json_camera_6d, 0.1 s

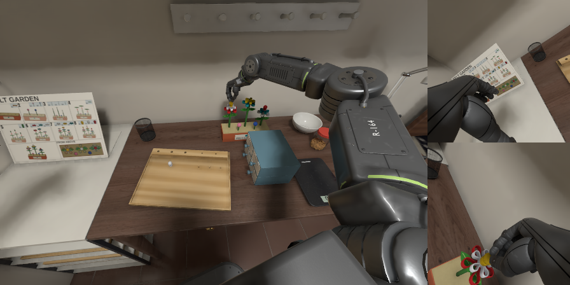R 84 -196 703, 0 70 72, -58 -59 57, 0, tips 13 36 103, 19 46 104, 5 45 104, -8 35 52, -18 33 47. L -458 37 296, 0 70 72, 36 67 -65, 81, tips 13 10 103, 18 -89 104, 3 -90 105, -11 -90 102, -24 -88 86. Base. Head -21 46. Camera 592, 0 -70 -72
{"right": {"position": [0.084, -0.196, 0.703], "rotation": [-0.817, 0.412, -0.402, -0.576, -0.587, 0.569], "gripper": 0.000, "thumb": [0.013, 0.036, 0.103], "index": [0.019, 0.046, 0.104], "middle": [0.005, 0.045, 0.104], "ring": [-0.008, 0.035, 0.052], "little": [-0.018, 0.033, 0.047]}, "left": {"position": [-0.458, 0.037, 0.296], "rotation": [0.935, -0.256, 0.247, 0.356, 0.671, -0.651], "gripper": 0.081, "thumb": [0.013, 0.010, 0.103], "index": [0.018, -0.089, 0.104], "middle": [0.003, -0.090, 0.105], "ring": [-0.011, -0.090, 0.102], "little": [-0.024, -0.088, 0.086]}, "base": [0.000, 0.000, 0.000], "head": [-0.363, 0.800]}

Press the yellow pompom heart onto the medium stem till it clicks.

{"right": {"position": [0.084, -0.199, 0.699], "rotation": [-0.818, 0.413, -0.401, -0.576, -0.588, 0.568], "gripper": 0.000, "thumb": [0.013, 0.039, 0.102], "index": [0.020, 0.046, 0.104], "middle": [0.005, 0.045, 0.103], "ring": [-0.008, 0.035, 0.051], "little": [-0.018, 0.034, 0.047]}, "left": {"position": [-0.458, 0.037, 0.296], "rotation": [0.935, -0.255, 0.247, 0.356, 0.671, -0.650], "gripper": 0.081, "thumb": [0.013, 0.010, 0.103], "index": [0.018, -0.089, 0.104], "middle": [0.003, -0.090, 0.105], "ring": [-0.011, -0.090, 0.102], "little": [-0.024, -0.088, 0.086]}, "base": [0.000, 0.000, 0.000], "head": [-0.363, 0.800]}
